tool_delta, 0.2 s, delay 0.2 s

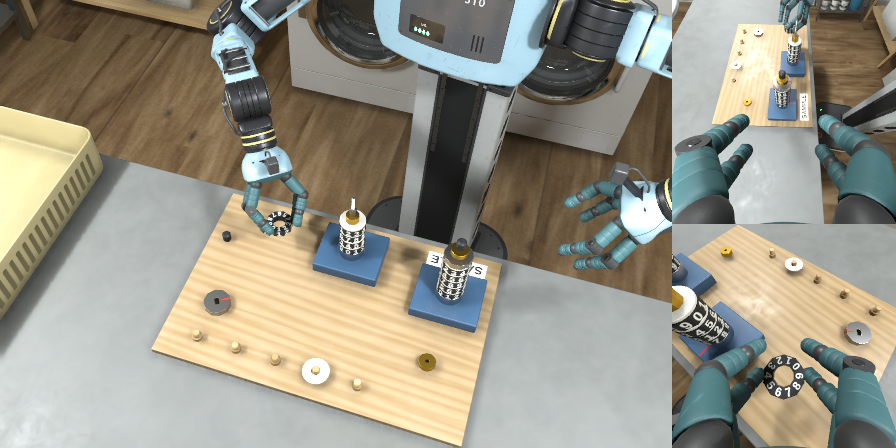R -96 1007 743, 23 76 -61, -94 0 -35, 34, tips 19 -26 131, 19 25 131, -19 29 132, -19 -29 132. L 352 832 596, -63 75 18, 28 0 96, 71, tips 19 44 131, 19 -44 131, -19 -44 131, -19 44 131. Camera 1111, 0 81 59, 100 0 0

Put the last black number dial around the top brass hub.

R552475455526500471500t500500500i500501500m500489498r500511498 L500500500500500500501i500500499m500501501r500499501
